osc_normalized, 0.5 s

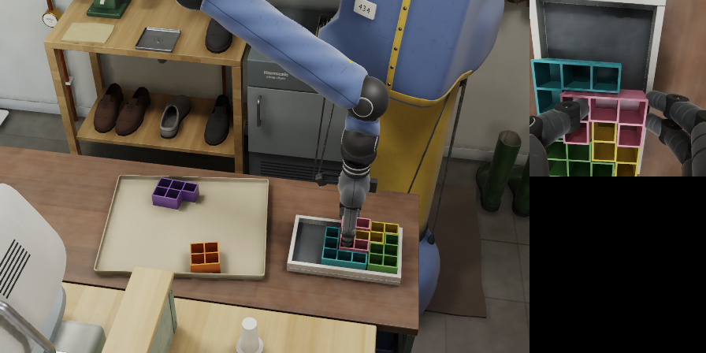R 616 166 61, 0 0 -100, -92 -40 0, 64, tips 0 -44 176, 15 43 178, -15 43 178. Base. Camera 1671 592 1266, -62 -39 -68, -53 85 1

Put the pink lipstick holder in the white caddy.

[-0.001, -0.002, -0.053, 0.000, 0.000, 0.000, 0.36, 0.000, 0.000, 0.000, 0.000, 0.000, 0.000, 0.000, 0.000, 0.000, 0.000, 0.000, 0.000]
